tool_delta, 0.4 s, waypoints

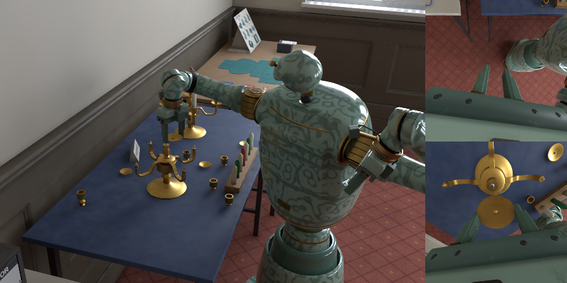R -117 741 1508, 1 100 0, 70 -1 71, 64. L 368 602 978, -36 90 23, 52 -1 85, 26. Base. Camera 985, 2 45 89, 100 -3 0

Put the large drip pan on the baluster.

R537502517500501500490 L500500500 B500500500
